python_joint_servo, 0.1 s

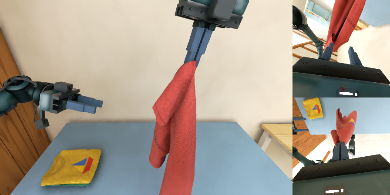R joints 126 28 -83 79 -53 108 -126, 416 -97 1374, -3 20 -98, 15 -97 -21, 2. L joints 68 59 -57 94 -32 68 -52, 463 149 1232, -6 -97 -23, 96 0 -26, 48. Torso joints 486. Base. Head 0 28. Camera 121 0 1442, 88 0 -47, 0 -100 0
right.servo_j([2.198, 0.487, -1.449, 1.371, -0.919, 1.891, -2.193])
right.gripper.move(0.002)
left.servo_j([1.192, 1.023, -0.992, 1.649, -0.557, 1.187, -0.905])
left.gripper.move(0.048)
torso.move(0.486)
base.move(0.000, 0.000, 0.000)
head.move(0.000, 0.488)

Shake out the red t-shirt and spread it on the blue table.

right.servo_j([2.236, 0.463, -1.481, 1.384, -0.950, 1.874, -2.312])
right.gripper.move(0.000)
left.servo_j([1.114, 0.940, -0.978, 1.517, -0.528, 1.299, -1.127])
